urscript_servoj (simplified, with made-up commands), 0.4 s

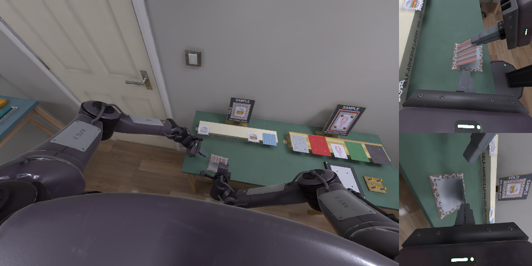R joints 43 18 -127 80 47 -69 -2, 427 -65 57, 78 -9 -61, 61 -8 79, 0. L joints 65 25 -121 65 -17 26 42, 464 40 65, -8 -64 -76, -99 12 0, 0. Torso joints 931. Base. Camera 125 13 828, 53 9 -84, 17 -99 0
right: servoj([0.7514, 0.3157, -2.2138, 1.3982, 0.8144, -1.2097, -0.0392])
right: rq_move(254)
left: servoj([1.1261, 0.4381, -2.1081, 1.1362, -0.3005, 0.4523, 0.7373])
left: rq_move(255)
set_torso([0.931])
set_base([0.000, 0.000, 0.0000])

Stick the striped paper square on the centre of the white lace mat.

right: servoj([0.6677, 0.3418, -2.0965, 1.3697, 0.6808, -1.1432, -0.0101])
right: rq_move(255)
left: servoj([1.1243, 0.4322, -2.1084, 1.1317, -0.3012, 0.4536, 0.7363])
set_base([0.000, 0.000, -0.0001])
